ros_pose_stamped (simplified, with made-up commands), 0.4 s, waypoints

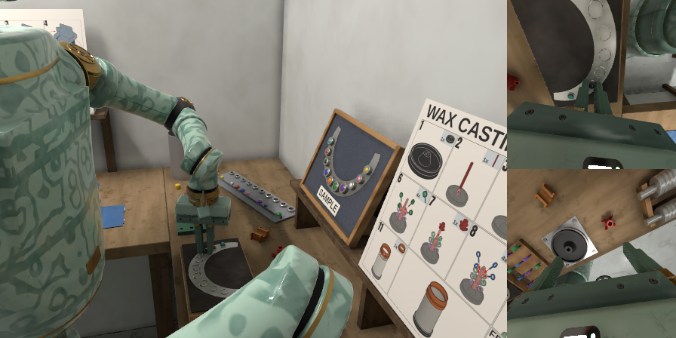R 456 -342 962, 0 0 -100, -8 -100 0, 110. L 323 179 872, -1 0 -100, -99 11 1, 11. Base. Camera 417 -593 1394, 2 92 -39, 100 -1 1
right_pose: {position: {x: 0.4557, y: -0.3416, z: 0.9622}, orientation: {x: 0.999, y: -0.038, z: 0.000, w: 0.001}}
right_gripper: {position: 0.1100}
left_pose: {position: {x: 0.3232, y: 0.1792, z: 0.8724}, orientation: {x: 0.665, y: -0.746, z: -0.001, w: 0.004}}
left_gripper: {position: 0.0109}
base: {forward: 0.0000, left: 0.0000, turn_left: 0.000}

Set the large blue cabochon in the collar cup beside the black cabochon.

right_pose: {position: {x: 0.4559, y: -0.3416, z: 0.9621}, orientation: {x: 0.999, y: -0.038, z: 0.000, w: 0.001}}
left_pose: {position: {x: 0.3233, y: 0.1791, z: 0.8719}, orientation: {x: 0.665, y: -0.747, z: 0.000, w: 0.004}}
left_gripper: {position: 0.0259}
base: {forward: 0.0001, left: 0.0001, turn_left: 0.000}
